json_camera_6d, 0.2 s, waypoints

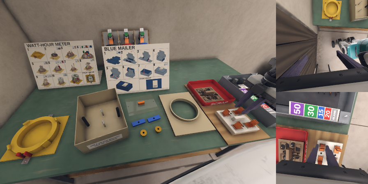R 532 85 523, 0 72 69, 15 69 -71, 31. L -499 191 -82, 0 72 69, 94 -24 25, 128. Base. Head -20 44. Camera 493, 0 -72 -69
{"right": {"position": [0.532, 0.085, 0.523], "rotation": [0.989, -0.103, 0.103, 0.146, 0.686, -0.713], "gripper": 0.031}, "left": {"position": [-0.499, 0.191, -0.082], "rotation": [-0.343, -0.652, 0.676, 0.939, -0.238, 0.247], "gripper": 0.128}, "base": [0.000, 0.000, 0.000], "head": [-0.350, 0.768]}

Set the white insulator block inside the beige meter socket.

{"right": {"position": [0.532, 0.081, 0.518], "rotation": [0.989, -0.103, 0.104, 0.146, 0.687, -0.712], "gripper": 0.031}, "left": {"position": [-0.499, 0.191, -0.082], "rotation": [-0.343, -0.652, 0.676, 0.939, -0.238, 0.247], "gripper": 0.128}, "base": [0.000, 0.000, 0.000], "head": [-0.350, 0.768]}
